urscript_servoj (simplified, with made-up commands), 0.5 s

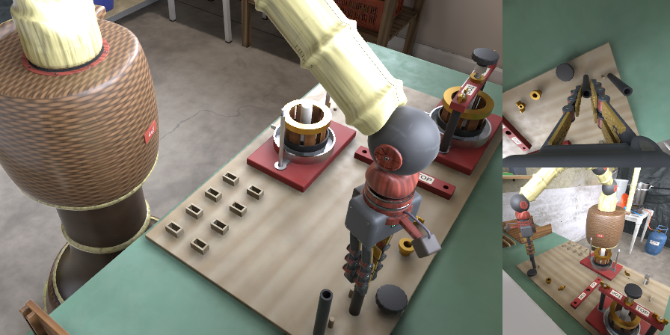R joints 24 50 21 55 0 54 -161, 723 -314 887, 0 0 -100, -69 -72 0, 17. Torso joints 265. Camera 663 -780 1530, -19 70 -69, 96 26 0
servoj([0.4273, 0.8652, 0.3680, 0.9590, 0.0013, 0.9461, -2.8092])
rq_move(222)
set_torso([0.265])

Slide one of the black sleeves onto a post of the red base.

servoj([0.4175, 0.7791, 0.3753, 1.0176, 0.0012, 0.9649, -2.7992])
rq_move(236)
